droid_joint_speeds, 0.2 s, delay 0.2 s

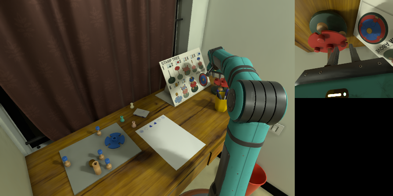R joints 63 6 94 -19 52 37, 352 -705 116, -2 -55 -84, 100 -3 0, 32. Camera 119 359 617, 52 -64 -56, -79 -61 -4

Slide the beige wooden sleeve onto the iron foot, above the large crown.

[-0.22, -0.33, 0.31, 0.01, 0.01, -0.05, 0.71]
